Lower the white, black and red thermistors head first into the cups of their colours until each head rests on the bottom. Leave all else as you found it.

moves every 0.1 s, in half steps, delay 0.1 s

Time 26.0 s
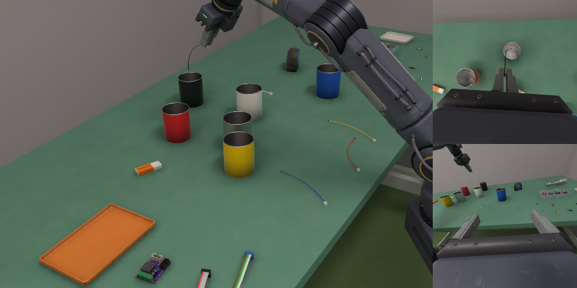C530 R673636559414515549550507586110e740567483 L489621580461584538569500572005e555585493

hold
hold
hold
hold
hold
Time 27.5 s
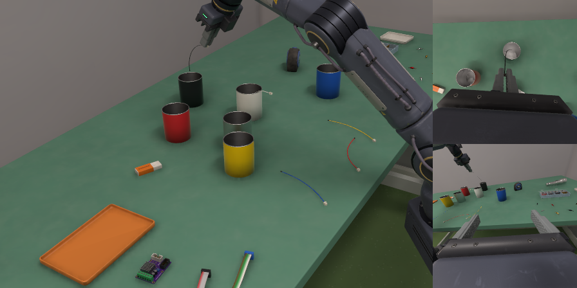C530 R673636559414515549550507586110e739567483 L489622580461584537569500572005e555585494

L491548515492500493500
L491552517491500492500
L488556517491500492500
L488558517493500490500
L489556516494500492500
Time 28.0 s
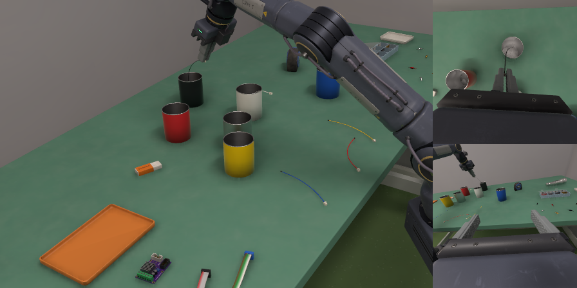C530 R673636559414515549550507586110e739567483 L486636584468589531569500572005e550595503

L492548516494500495500
L494536512494500495500
L496524508
L498512504499500498500
hold
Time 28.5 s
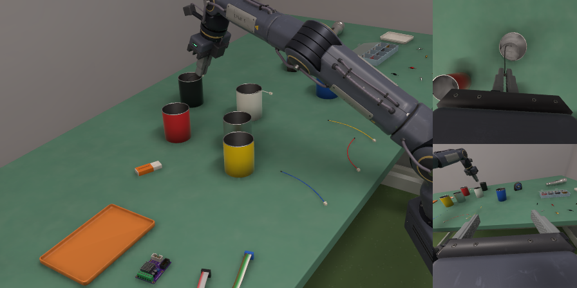C530 R673636559414515549550507586110e739567483 L484646588472592527569500572005e548602510

hold
hold
hold
hold
L503496498
hold
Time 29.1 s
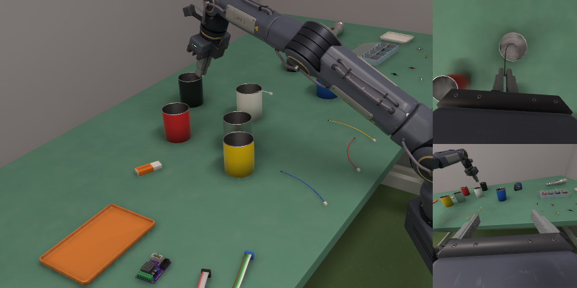C530 R673636559414515549550507586110e740567483 L484646588472592527569500572005e548602510

L503496498
hold
hold
L502496499500500500521
hold
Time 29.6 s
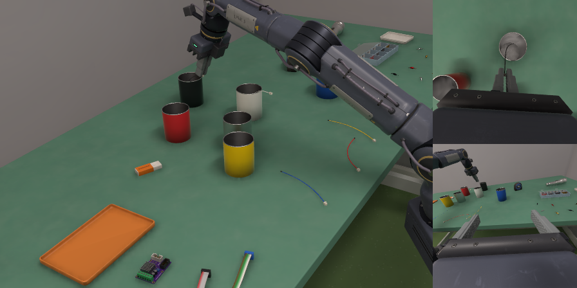C530 R673636559414515549550507586110e739567483 L484645588472592527569500572005e548602510

hold
hold
hold
hold
hold
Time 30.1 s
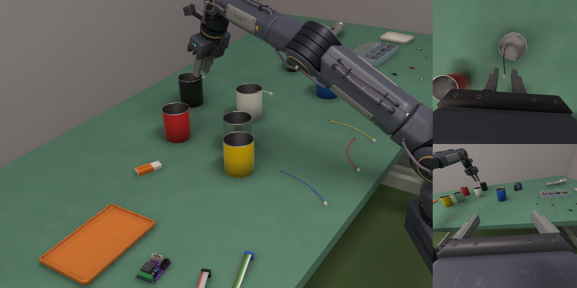C530 R673636559414515549550507586110e739567483 L484645588472592527569500572026e548602510

hold
hold
hold
hold
hold
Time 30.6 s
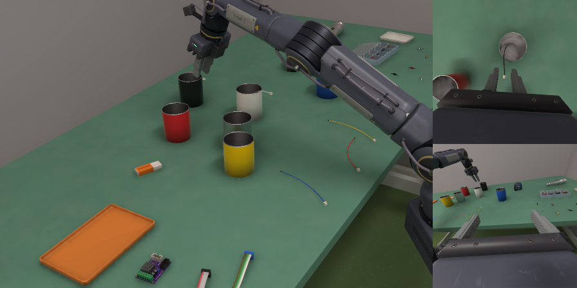C530 R673636559414515549550507586110e739567483 L484645588472592527569500572026e548602510

hold
hold
hold
hold
hold
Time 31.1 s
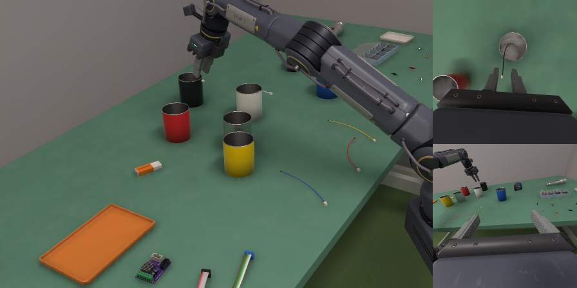C530 R673636559414515549550507586110e739567483 L484645588472592527569500572026e548602510

hold
hold
hold
hold
hold
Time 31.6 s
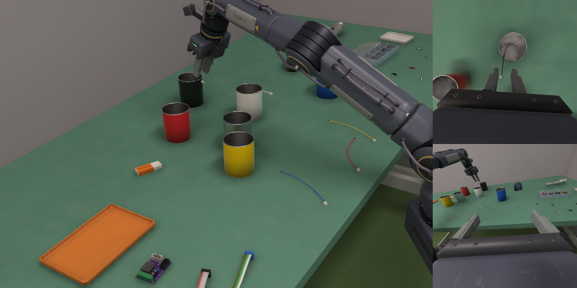C530 R673636559414515549550507586110e739567483 L484645588472592527569500572026e548602510

hold
hold
hold
hold
hold
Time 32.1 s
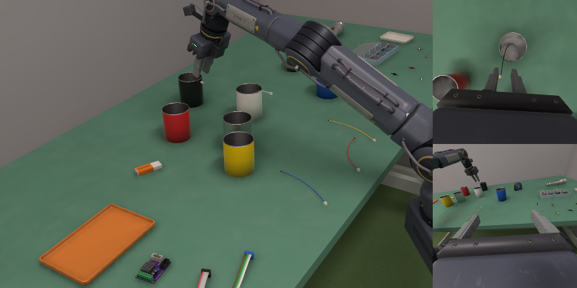C530 R673636559414515549550507586110e739567483 L484645588472592527569500572026e548602510

hold
hold
hold
hold
hold
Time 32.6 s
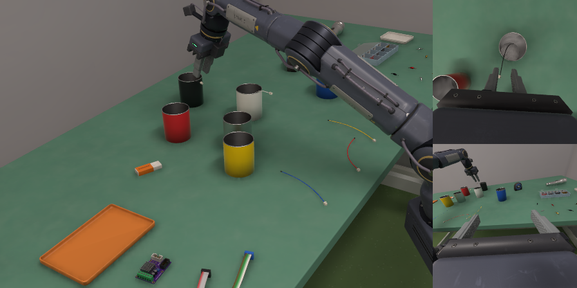C530 R673636559414515549550507586110e739567483 L484645588472592527569500572026e548602510

hold
hold
hold
hold
hold
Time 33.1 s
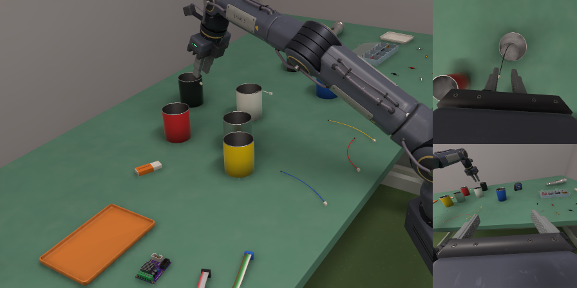C530 R673636559414515549550507586110e739567483 L484645588472592527569500572026e548602510

hold
hold
hold
hold
hold
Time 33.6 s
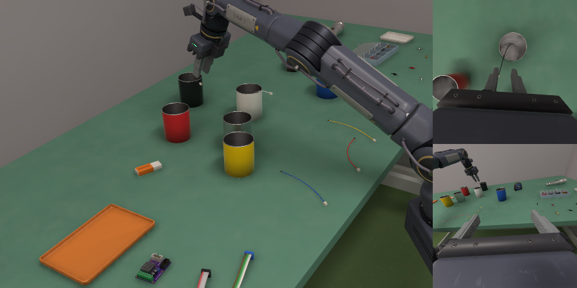C530 R673636559414515549550507586110e739567483 L484645588472592527569500572026e548602510

hold
hold
hold
hold
hold
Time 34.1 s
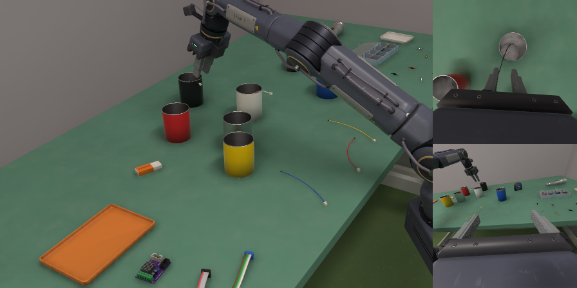C530 R673636559414515549550507586110e739567483 L484645588472592527569500572026e548602510

hold
hold
hold
hold
hold
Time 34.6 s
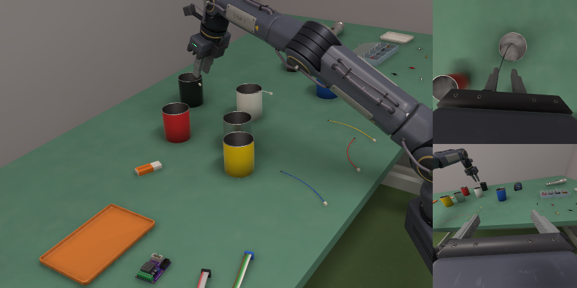C530 R673636559414515549550507586110e739567483 L484645588472592527569500572026e548602510

hold
hold
hold
L517482482
L536466465500502500500
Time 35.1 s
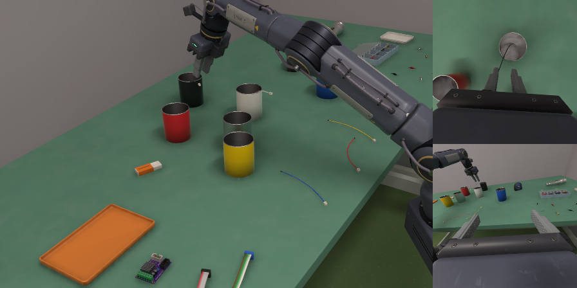C530 R673636559414515549550507586110e740567483 L485645587472592527569500572026e548600508

L561456438500510500500
L580464421500518500500e536414389
L592474409500524500500
L596484408500526500500
L598492407502528499500
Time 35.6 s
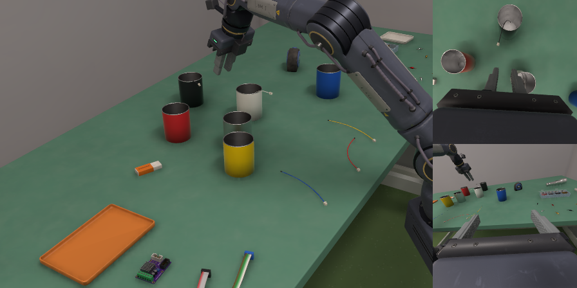C530 R673636559414515549550507586110e739567483 L504637567475592531580501561026e560579482

L596496408500528497500
L598500404499528498500
L596504406500528500500
L595508404500528500500
L595510407500528497500
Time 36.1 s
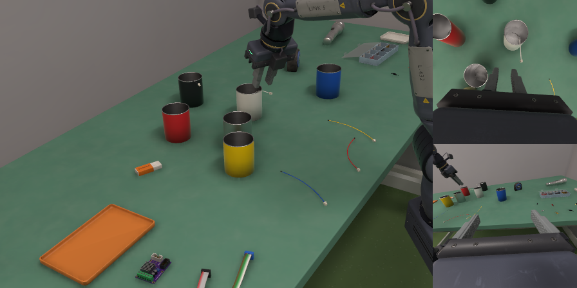C530 R673636559414515549550507586110e740567483 L528638543483592536592501540026e594563471

L594512410500528497500
L594516410500528500500
L596522408500530500500
L596526408500530500500
L596532408500530497500e588520457
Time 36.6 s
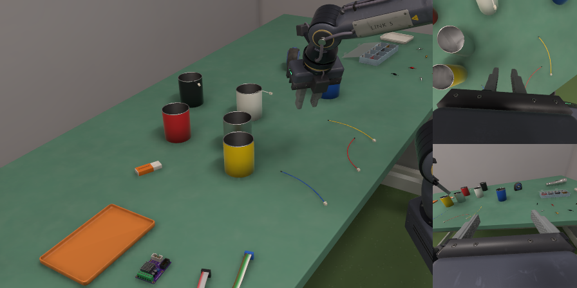C530 R673636559414515549550507586110e740567483 L552643519493591540599501516026e622563461

L592538414500528497500e582524462
L590548420499526498500
L582558429500524500500
L560562454
L537558476499508498500
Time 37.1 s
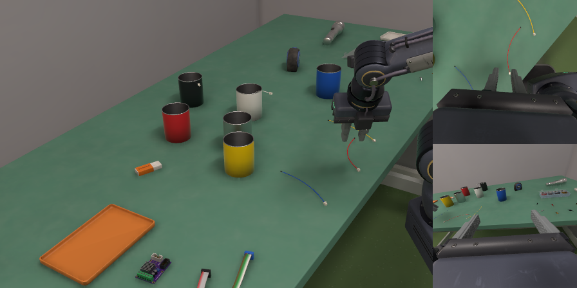C530 R674636559414515549550507586110e739567483 L573656501501591542600501497026e639570451

L515536493
hold
hold
hold
hold
L499500498
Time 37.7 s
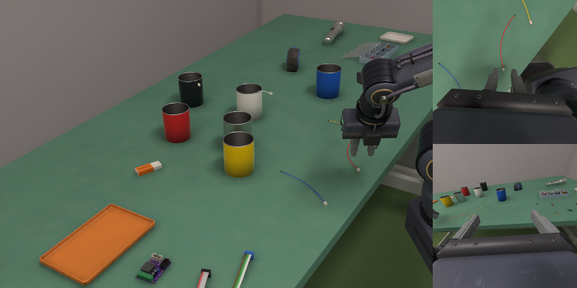C530 R674636559414515549550507586110e739567483 L575661500502591541600500495026e638570451

L497502500
hold
hold
hold
L500518503e487492510
L500536507e470486510
